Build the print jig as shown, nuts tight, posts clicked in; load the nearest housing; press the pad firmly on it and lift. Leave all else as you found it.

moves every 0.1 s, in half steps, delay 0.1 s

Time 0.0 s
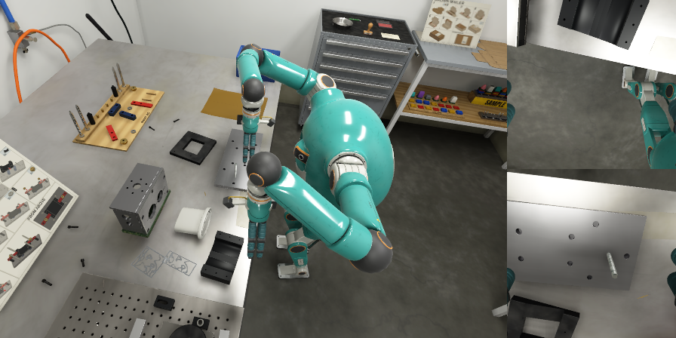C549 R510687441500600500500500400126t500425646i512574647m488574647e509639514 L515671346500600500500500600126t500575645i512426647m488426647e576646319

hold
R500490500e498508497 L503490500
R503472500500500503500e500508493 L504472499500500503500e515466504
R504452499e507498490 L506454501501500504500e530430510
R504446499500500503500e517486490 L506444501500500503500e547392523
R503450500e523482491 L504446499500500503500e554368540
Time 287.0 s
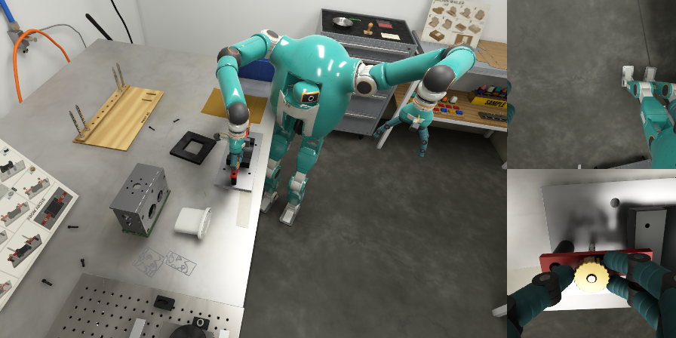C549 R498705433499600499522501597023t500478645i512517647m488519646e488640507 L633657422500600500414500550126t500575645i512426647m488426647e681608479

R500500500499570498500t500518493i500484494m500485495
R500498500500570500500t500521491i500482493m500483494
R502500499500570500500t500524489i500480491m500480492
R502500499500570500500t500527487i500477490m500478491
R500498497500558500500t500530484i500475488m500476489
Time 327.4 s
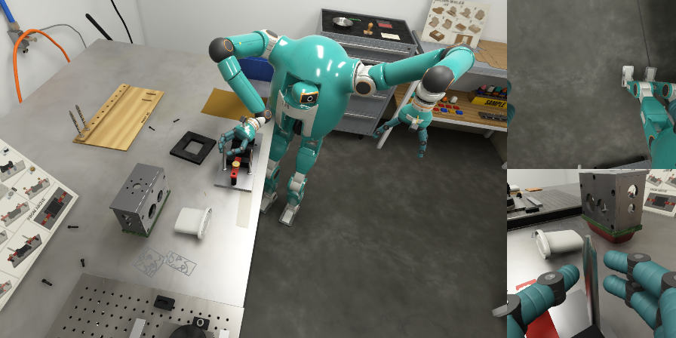C549 R488699444438517423422500563021t500480645i512519647m488518647e480634512 L632657421500600500414500550126t500575645i512426647m488426647e680608478

R502500503m500501500
R513496518
R525490531
R529480536e520474493
R524466529e528454497
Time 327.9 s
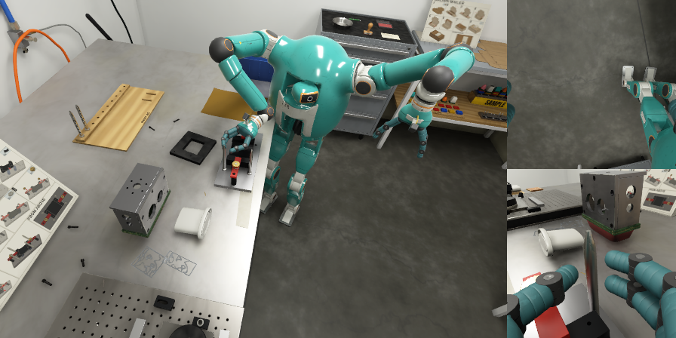C549 R492698449438518423422500563022t500480645i512519647m488519647e480634512 L632657421500600500414500550126t500575645i512426647m488426647e680608478

R515442517e517440513
R505424506
R498426501
R499436498
R502464499
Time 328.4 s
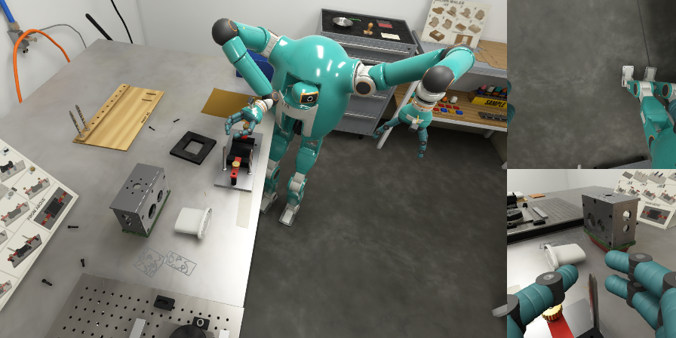C549 R495681452438517423422500563022t500480645i512519647m488519647e483619517 L632657421500600500413500550126t500575645i512426647m488426647e680608478

hold
R500500500
hold
B501501500
B509504500
B523510500
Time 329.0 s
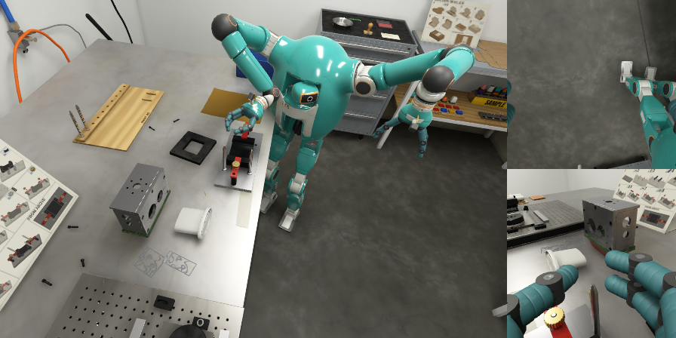C549 R495678452438517423422500563022t500480645i512519647m488519647e483616519 L632657421500600499413500550126t500575645i512426647m488426647e680608478

B536515499
B542518499
B540517499
B529512500
B513505500
